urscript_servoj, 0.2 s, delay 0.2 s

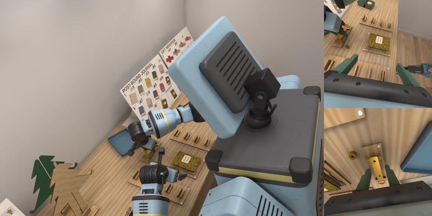R joints 81 10 -75 58 49 -99 -44, 566 -151 27, -1 -35 -94, 100 -1 -1, 40. L joints 52 27 -51 120 -114 74 -23, 367 -14 130, 0 -70 -71, -100 0 1, 110. Torso joints 472. Base. Camera 21 598 1056, 40 -66 -64, -89 -46 -7
servoj([1.4119, 0.1723, -1.3124, 1.0146, 0.8548, -1.7286, -0.7662]) # right
rq_move(163) # right
servoj([0.9110, 0.4755, -0.8920, 2.0870, -1.9911, 1.2863, -0.3992]) # left
rq_move(0) # left
set_torso([0.472])
set_base([0.000, 0.000, 0.0000])

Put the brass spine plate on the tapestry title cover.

rq_move(255) # right
set_base([0.000, 0.000, 0.0003])
